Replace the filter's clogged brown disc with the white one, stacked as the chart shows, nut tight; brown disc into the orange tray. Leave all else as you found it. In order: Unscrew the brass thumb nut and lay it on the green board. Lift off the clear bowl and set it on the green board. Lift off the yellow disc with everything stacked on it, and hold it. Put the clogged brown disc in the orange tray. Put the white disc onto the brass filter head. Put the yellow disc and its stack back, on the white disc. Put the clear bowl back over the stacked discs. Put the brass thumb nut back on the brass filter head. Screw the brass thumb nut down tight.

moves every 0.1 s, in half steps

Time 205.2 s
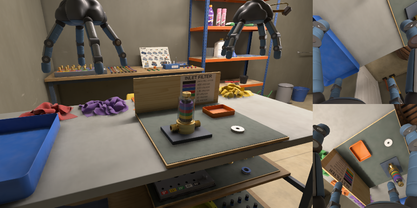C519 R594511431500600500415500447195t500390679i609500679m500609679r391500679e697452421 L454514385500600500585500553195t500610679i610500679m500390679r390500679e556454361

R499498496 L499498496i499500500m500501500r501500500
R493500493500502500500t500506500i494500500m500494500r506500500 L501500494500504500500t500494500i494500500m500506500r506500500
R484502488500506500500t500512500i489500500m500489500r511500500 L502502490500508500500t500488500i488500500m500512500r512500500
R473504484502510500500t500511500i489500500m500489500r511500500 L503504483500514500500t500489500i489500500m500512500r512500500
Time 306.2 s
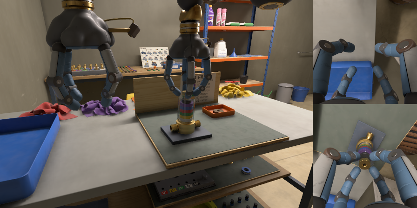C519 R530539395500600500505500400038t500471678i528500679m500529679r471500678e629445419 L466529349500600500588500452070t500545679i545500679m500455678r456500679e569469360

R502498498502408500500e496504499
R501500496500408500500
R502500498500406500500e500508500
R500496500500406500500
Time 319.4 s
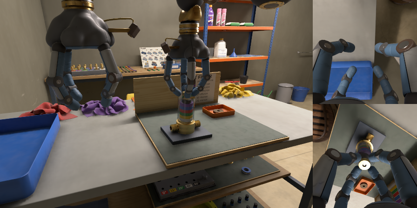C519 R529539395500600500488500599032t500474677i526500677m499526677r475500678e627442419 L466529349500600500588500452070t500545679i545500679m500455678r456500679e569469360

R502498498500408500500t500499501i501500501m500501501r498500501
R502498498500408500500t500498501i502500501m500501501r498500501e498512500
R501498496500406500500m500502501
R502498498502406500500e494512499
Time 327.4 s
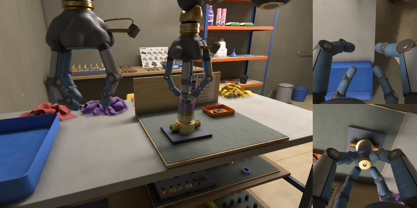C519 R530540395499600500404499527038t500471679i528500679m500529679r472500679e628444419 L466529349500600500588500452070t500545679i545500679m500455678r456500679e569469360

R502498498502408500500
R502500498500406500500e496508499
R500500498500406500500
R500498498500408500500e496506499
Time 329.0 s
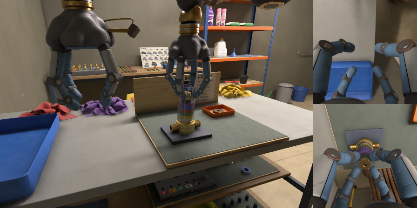C519 R530540395500600500590500457038t500471679i528500679m500529679r472500679e629446419 L466529349500600500588500452070t500545679i545500679m500455678r456500679e569469360

R500498498502424500500
R502498498502464500500
R502498498500492500500
hold
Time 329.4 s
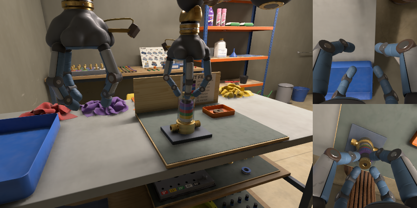C519 R530540395500600500600500491038t500471679i528500679m500529679r472500679e629447419 L466529349500600500588500452070t500545679i545500679m500455678r456500679e569469360

hold
R500498498500506500500t500505500i495500500m500495500r505500500
R500498498500514500500t500511500i490500500m500489500r510500500e491500497
R500498498500530500500t500512500i488500500m500487500r512500500
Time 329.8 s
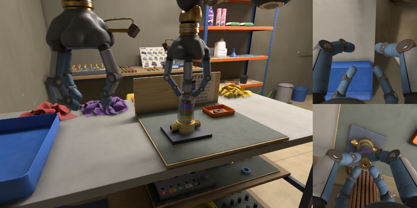C519 R529540396500600500599500485029t500476679i524500679m500525679r475500679e629447419 L466529349500600500588500452070t500545679i545500679m500455678r456500679e569469360

R502498498500550500500t500504498i494500497m500494497r506500497e496500499
R502500498500572500500t500507495i488500493m499487492r511499493
R502500498500586500500t500512491i481501487m499481487r518499488e496502499
R502498498500592500500t500513492i480501488m499481488r519500489
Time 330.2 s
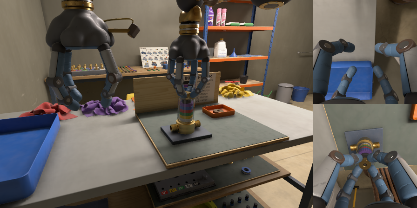C519 R530540396500600500579500439024t500479678i522499678m501522679r478500678e629447419 L466529349500600500588500452070t500545679i545500679m500455678r456500679e569469360

R499496496500594500500i481501489e496502499
R499496496500594500500m499482490e491496497
R499496496500594500500i482502490r518499490
R501496496500594500500e496502499
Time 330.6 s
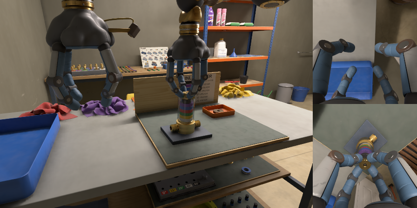C519 R530540396500600500518500402023t500479678i521499678m501522678r479500678e628446419 L466529349500600500588500452070t500545679i545500679m500455678r456500679e570468360

R502496498500594500500
R500496498500594500500e498496498
R499496496500594500500
R499494496500594500500e496502499
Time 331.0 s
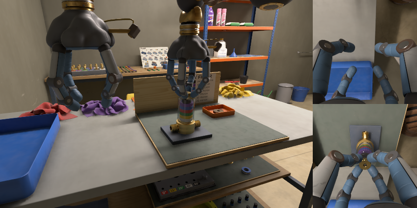C519 R530540396500600500448500414023t500479678i521499678m501522678r479500678e628445419 L466529349500600500588500452070t500545679i545500679m500455678r456500679e569469360

R500496498500594500500
R499496496500594500500e491498497
R499494496500594500500
R500496498498594500500e496500499
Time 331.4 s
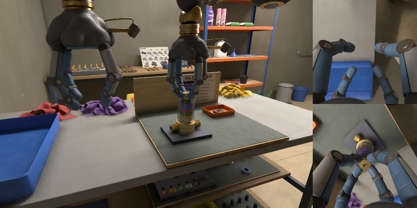C519 R530540396500600501404500470023t500479678i521499678m501522678r479500678e628445419 L466529349500600500588500452070t500545679i545500679m500455678r456500679e570469360

R500494498498594500500
R500494498500594500500e496500499
R500494498500594500500e496498499
R500494498500594500500
